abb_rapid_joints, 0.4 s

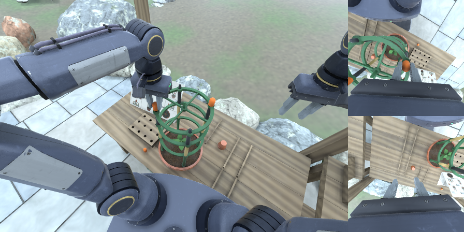R joints -42 5 -34 87 -17 91 8, 393 -258 555, 0 0 -100, 0 100 0, 46. L joints -39 -1 -13 104 -18 87 29, 329 172 522, 0 0 -100, 0 100 0, 21. Torso joints 576. Base. Camera 42 20 900, 56 16 -81, 28 -96 0
T_ROB_R: MoveAbsJ [-41.6,4.8,-34.1,87.1,-17.0,91.3,7.6], vmax, fine, tool0;
T_ROB_R: g_MoveTo 45.6;
T_ROB_L: MoveAbsJ [-38.9,-1.2,-12.7,103.8,-18.2,86.7,28.8], vmax, fine, tool0;
T_ROB_L: g_MoveTo 20.7;
Set_torso [576.4];
Set_base [0.0,0.0,0.0];

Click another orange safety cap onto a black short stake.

T_ROB_L: MoveAbsJ [-38.6,-1.0,-12.9,105.2,-18.3,85.0,28.8], vmax, fine, tool0;
T_ROB_L: g_MoveTo 0.0;
